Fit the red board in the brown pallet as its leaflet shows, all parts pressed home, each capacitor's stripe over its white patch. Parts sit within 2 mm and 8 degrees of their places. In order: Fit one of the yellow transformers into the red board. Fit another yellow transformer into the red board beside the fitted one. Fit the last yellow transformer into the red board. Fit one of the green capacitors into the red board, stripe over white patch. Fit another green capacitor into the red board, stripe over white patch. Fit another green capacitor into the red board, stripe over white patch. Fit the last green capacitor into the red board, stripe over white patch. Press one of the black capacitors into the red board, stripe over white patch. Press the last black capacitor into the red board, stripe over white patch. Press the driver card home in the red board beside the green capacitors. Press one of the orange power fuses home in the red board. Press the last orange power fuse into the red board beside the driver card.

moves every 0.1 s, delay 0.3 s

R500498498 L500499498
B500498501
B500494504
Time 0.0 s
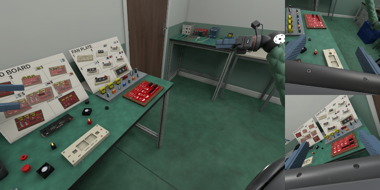C537 R592550418413517545548538579110e660626303 L404568338584527548550496414110e319606204

B500487507
B500480511
B500474515
B500468519
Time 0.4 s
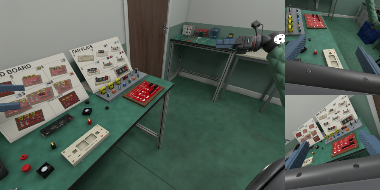C537 R592550418413517545548538579110e661626303 L405568338584527548550496414110e320605204

B500463521
B501457525
B501452528
R500499500 L500499500 B501448530
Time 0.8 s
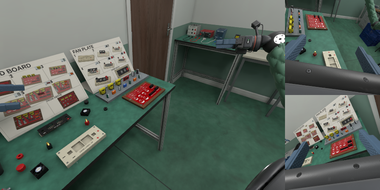C537 R592550418413517545548538579110e659626301 L404568338584527548550496414110e318605205

B501444532
B501441533
B501440534
B502437536
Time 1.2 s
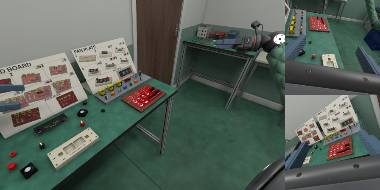C537 R592550418413517545548538579110e660626303 L404568338584527548550496414110e320606204

B502437536
B502436537
B501436537
B501439535
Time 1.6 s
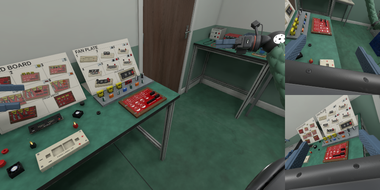C537 R592550418413517545548538579110e658626300 L404568338584527548550496414110e316606205

B501442534
B502444533
B501447530
B501451528
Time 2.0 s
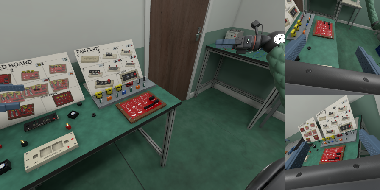C537 R591551418412517545548539579110e658626300 L404567338584527548550496414110e316606205

B501455526
B501460523
B500466519
B500471517
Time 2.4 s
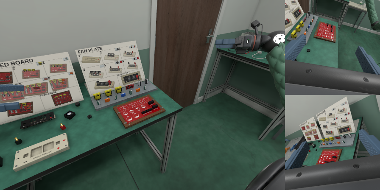C537 R591550418412517545548538579110e658626300 L404568338584527548550496414110e317606204

B500478513
B500484509
R499498498 B500491505
hold
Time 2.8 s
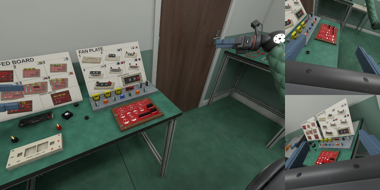C537 R591550418412517545548538579110e659626301 L404568337584527548550496414110e318605204

hold
hold
R500499499
R500500500
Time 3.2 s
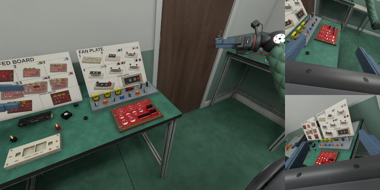C537 R591550418412517545548538579110e659626303 L404568337584527548550496414110e319605203

R497500500
R493500500499499500500e499498506
R490500500498499499500e498498507
R488501500e497498508
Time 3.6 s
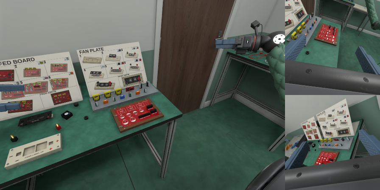C537 R591551418413517545548538579110e660626303 L404568338584527548550496414110e319605204

R486501501499499499500e496499508
R484503501498499499500e496499510
R481503502497498499500e496498512
R479504502497498499500e495498512
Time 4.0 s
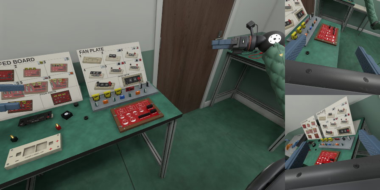C537 R586552419412519544548540578110e658626305 L404568338584527548550496414110e319605204

R477503502497499499500e494497513
R475503501497499498500e494498514
R473504501497498498500e493497516
R470505502497498498500e493496517
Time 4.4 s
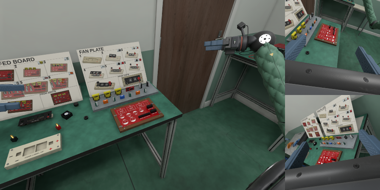C537 R578555421411522541547543578110e656626310 L404568338584527548550496414110e319606204

R469505501497498498500e492496517
R468505500497498497500e491496518
R467505500496498497500e491495519
R465506499496498497500e490494520
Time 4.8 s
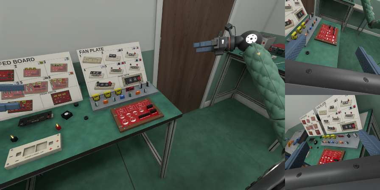C537 R567557422411526538546545577110e654625314 L404568338584527548550496414110e319605204

R463506498496498497500e490494520
R463505497496498496500e490493521
R462506496496498496500e489493521
R462506496497499496500e488492521
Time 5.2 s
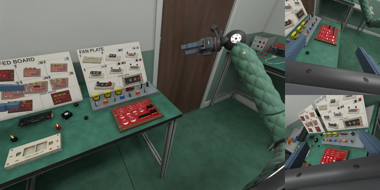C537 R553560423411532533545547576110e651624321 L404568338584527548550496414110e319605204

R461506494497499495500e488491522
R462506493497499495500e487490523
R462506493497499495500e487490523
R462507492497499494500
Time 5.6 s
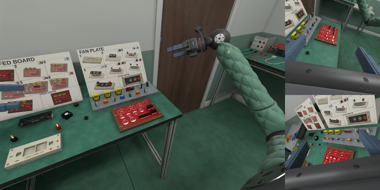C537 R537563422413539529547548574110e647621329 L404568337584527548550496414110e320605203

R463507491498499494500
R465507490498500494500e487488521
R465508489498500494500e487486521
R467508489498500494500e487486520
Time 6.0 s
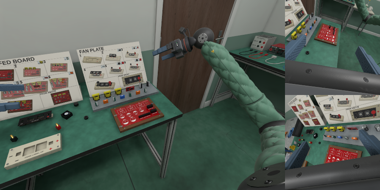C537 R520567419416548526550548572110e643616338 L405567337584527547550496414110e320605204

R468509488499500494500e486487520
R470509488499501493500e487486520
R473509489499502493500e487485519
R475509489500502494500e486483518
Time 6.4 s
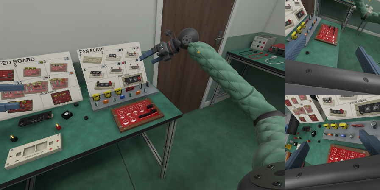C537 R506571415421556524554545571110e639610345 L405568337584527548550496414110e320605203

R476510488500502494500e489485516
R478510488500502494500e489484516
R481510489500502493500e489483516
R483511489501502493500e489482515
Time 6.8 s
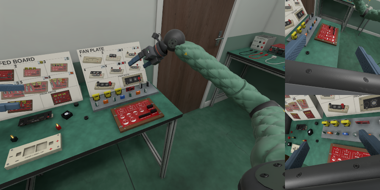C537 R493577410428565526561540569110e635601354 L405568337584527548550496414110e320605203

R484511489501503494500e490482514
R487511490501503494500e492484512
R489511491501504494500e491482512
R491511492502504495500e493482510
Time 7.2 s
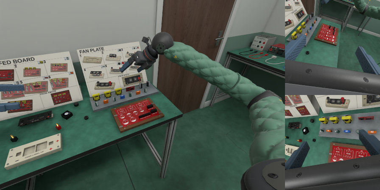C537 R486581407435570529566534567110e632594358 L405568337584527548550496414110e320605203

R493511493502504495500e492482510
R495511494502503495500e493483509
R497510494502504495500e492481509
R499510494502504495500e495483507
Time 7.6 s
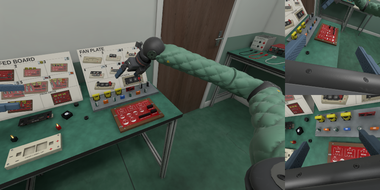C537 R481587404443575534572527564110e630586363 L405568337584527548550496414110e320605203

R500509495502504496500e496484506
R501510496503504496500e495483506
R503509497503504496500e496484505
R504509497502504496500e495484505
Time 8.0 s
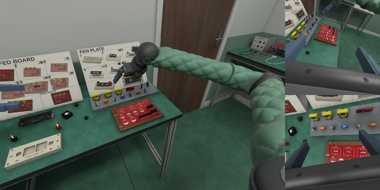C537 R480592401451578540578519560110e629576366 L405568337584527548550496414110e320605203

R505508497502504497500e495486504
R505508498503504497500e496486504
R506506499503504497500e498487503
R506506499502503497500e497488503
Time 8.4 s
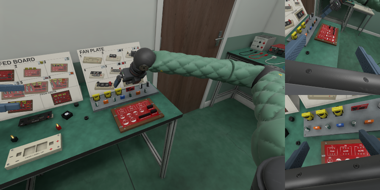C537 R481596401457579545582513556110e629570367 L405568337584527548550496414110e320605203

R506506499502503498500e496486503
R507506499502503498500e498488502
R507504499502503498500e497490502
R507503499502503498500e497490502
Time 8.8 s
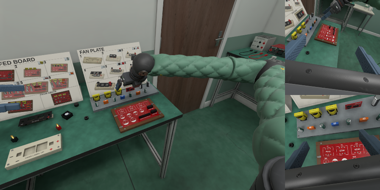C537 R483600401464578550586507551110e629561367 L405567337584527548550496414110e320605203

R507504499502503499500e496492502
R507503500502503499500e498492502
R506503500e498495502
R505502500501502499500e497494502 Le501501504
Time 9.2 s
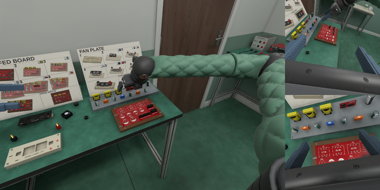C537 R486602401467578554588504548110e630558367 L405567337584527548550496414110e320605203

R505502499501502499500e497495502
R505501499501502499500e497497502
R504500500e496498502
R503500500501501500500e497497502 Le501503504
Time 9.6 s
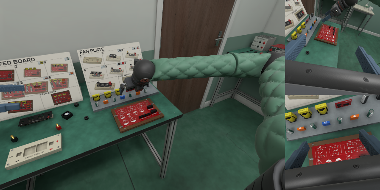C537 R488604401471577557589501545110e630554367 L405568337584527548550496414110e320605203

R503500499e498498501
hold
hold
hold
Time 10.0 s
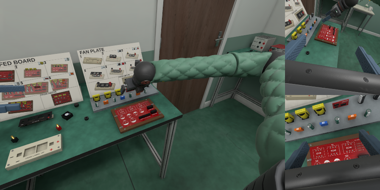C537 R489605401472577558590500543110e630553367 L405568337584527548550496414110e320604203

hold
hold
hold
hold
hold
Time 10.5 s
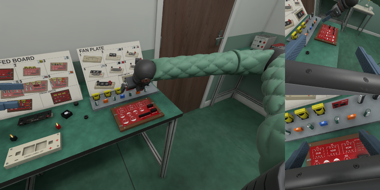C537 R489603401472577558590500543110e631551366 L405566337584527548550496414110e320605204

R501498498
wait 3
R489500503500500500460
R475501506500500500460
R462503509500500499460
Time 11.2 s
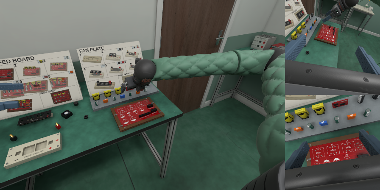C537 R490603401472577558590500543110e631551366 L405566337584527548550496414110e320605204

R455504510e450500527
R451504511501500500467e448500526
R452503511e448502523
R452504511e448504520 Le501503504
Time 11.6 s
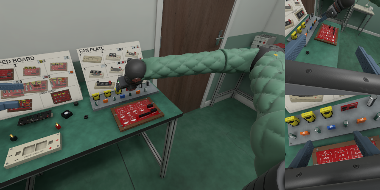C537 R478605404472577558590500543078e621552372 L405566337584527548550496414110e320605204

R452504511e449502518
R452505512
R453503512501500501500
R456511511
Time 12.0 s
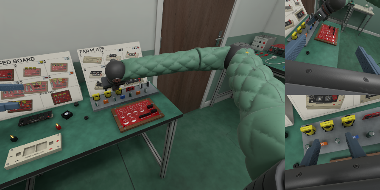C537 R457608409472577558590500543056e601552381 L405567337584527548550496414110e320604203

R461517510e455513509
R475521506e469513505
R490520502e483511503
R499513500e492511501 Le502508507
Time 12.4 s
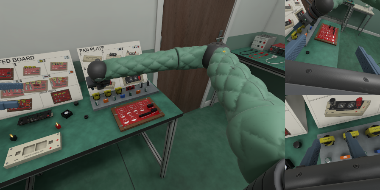C537 R436613415472576558590500543056e577555388 L405567337584527548550496414110e320604203

hold
hold
hold
hold
